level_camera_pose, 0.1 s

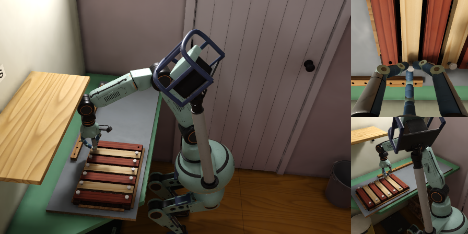R -316 1180 1127, 5 100 0, -55 2 -83, 10, tips 0 -10 146, 12 9 146, -12 7 146. Base. Camera 1262, 4 65 76, 100 -6 0
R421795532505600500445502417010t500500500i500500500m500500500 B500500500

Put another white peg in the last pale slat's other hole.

R421797532505600500445502417000t499512494i481490489m517493491
